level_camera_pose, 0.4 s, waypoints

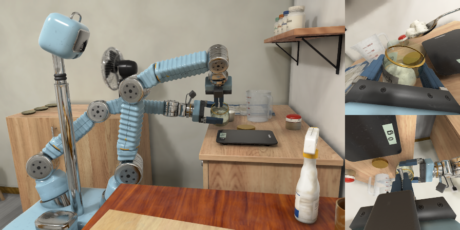R 176 194 1053, 12 77 62, -98 0 19, 7. L 203 268 1183, 99 12 -11, -16 56 -81, 83. Camera 341, -1 22 98, 100 4 0
R544549513512577562402500519007 L551567546599512489484556419083

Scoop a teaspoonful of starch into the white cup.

R545548513512577563402500518000 L551568546598512487483540410073
